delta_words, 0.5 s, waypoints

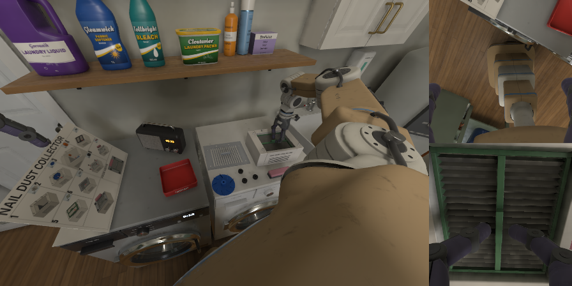R 334 529 577, 0 100 0, 18 0 -98, 18, tips 0 -18 146, 0 16 145. L -341 160 119, 0 100 0, 71 0 71, 126, tips 0 75 146, 0 -74 147. Base. Head -45 44. Camera 645, 0 70 72, 100 0 0

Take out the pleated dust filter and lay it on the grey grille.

R left 1 down 9 away 1 tipaway 0 open 6t500498501i500504501 L right 0 B500500500
